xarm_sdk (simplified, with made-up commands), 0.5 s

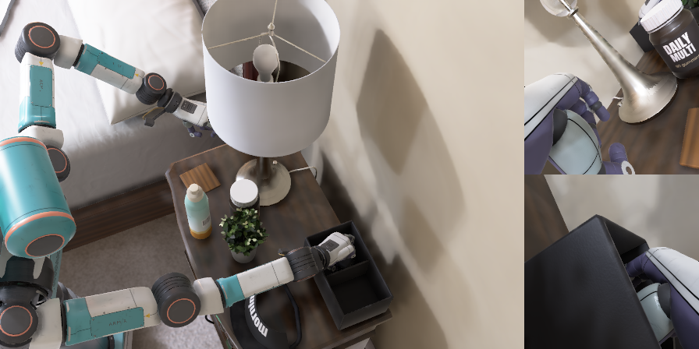R 814 78 45, 39 -1 -92, 60 76 24, 51, tips 14 12 123, 24 78 123, 6 78 123, -8 29 64, -17 31 56. L 448 448 101, 35 -12 -93, -87 32 -37, 14, tips 18 -24 104, 17 -71 105, 6 -36 87, -9 -32 78, -18 -32 70. Camera 559 -612 1630, 2 52 -86, 100 -3 1
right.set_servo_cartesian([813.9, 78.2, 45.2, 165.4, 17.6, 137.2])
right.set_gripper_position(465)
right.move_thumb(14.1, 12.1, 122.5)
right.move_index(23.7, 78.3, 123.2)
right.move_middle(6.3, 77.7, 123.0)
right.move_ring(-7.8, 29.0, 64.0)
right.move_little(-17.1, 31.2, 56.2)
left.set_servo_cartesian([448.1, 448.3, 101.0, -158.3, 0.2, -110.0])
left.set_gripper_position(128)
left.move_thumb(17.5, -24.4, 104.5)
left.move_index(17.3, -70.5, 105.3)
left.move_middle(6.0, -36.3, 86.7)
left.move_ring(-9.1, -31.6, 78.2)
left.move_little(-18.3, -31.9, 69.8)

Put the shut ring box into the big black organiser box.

right.set_servo_cartesian([814.1, 78.1, 43.2, 165.4, 17.5, 137.2])
right.set_gripper_position(491)
right.move_thumb(14.1, 10.4, 122.6)
right.move_index(23.8, 80.2, 123.1)
right.move_middle(5.9, 79.4, 123.1)
right.move_ring(-8.8, 29.0, 64.0)
right.move_little(-16.5, 30.7, 57.5)
left.set_servo_cartesian([448.2, 448.4, 101.0, -158.2, 0.2, -110.0])
left.set_gripper_position(127)
left.move_thumb(17.7, -23.8, 104.5)
left.move_index(17.2, -70.3, 105.5)
left.move_middle(5.9, -35.7, 86.5)
left.move_ring(-9.2, -31.5, 77.7)
left.move_little(-18.0, -32.0, 70.3)
